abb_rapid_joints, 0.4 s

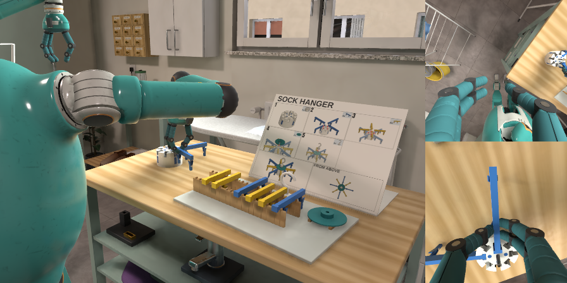R joints 66 67 -51 95 -91 94 87, 469 -301 78, -6 6 -100, -68 73 9, 4, tips 0 -10 145, 12 11 146, -12 11 146. L joints 119 47 -69 67 -70 114 -38, 491 128 387, 0 0 -100, 0 -100 0, 30, tips 0 24 146, 12 -23 147, -12 -23 147. Torso joints 482. Base. Camera -675 -609 453, 95 15 -28, 16 -99 0
T_ROB_R: MoveAbsJ [66.5,67.2,-51.2,94.5,-90.6,94.4,87.2], vmax, fine, tool0;
T_ROB_R: g_MoveTo 3.8;
T_ROB_R: Set_thumb [0.0,-10.3,144.6];
T_ROB_R: Set_index [11.5,10.5,146.3];
T_ROB_R: Set_middle [-11.5,10.6,146.2];
T_ROB_L: MoveAbsJ [119.4,47.5,-68.7,67.2,-70.4,113.5,-38.3], vmax, fine, tool0;
T_ROB_L: g_MoveTo 29.9;
T_ROB_L: Set_thumb [0.0,24.1,145.6];
T_ROB_L: Set_index [11.5,-22.9,146.8];
T_ROB_L: Set_middle [-11.5,-22.9,146.8];
Set_torso [482.2];
Set_base [0.0,0.0,0.0];

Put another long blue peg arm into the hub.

T_ROB_R: MoveAbsJ [65.7,66.3,-51.9,93.5,-91.4,93.5,86.6], vmax, fine, tool0;
T_ROB_R: g_MoveTo 0.0;
T_ROB_R: Set_thumb [0.0,12.4,131.6];
T_ROB_R: Set_index [11.5,-8.1,137.2];
T_ROB_R: Set_middle [-11.5,-8.0,137.1];
T_ROB_L: MoveAbsJ [119.4,47.4,-68.7,67.1,-70.5,113.5,-38.3], vmax, fine, tool0;
T_ROB_L: g_MoveTo 29.4;
T_ROB_L: Set_thumb [0.0,23.7,146.0];
T_ROB_L: Set_index [11.5,-22.7,146.8];
T_ROB_L: Set_middle [-11.5,-22.8,146.8];
Set_base [0.1,0.0,0.0];
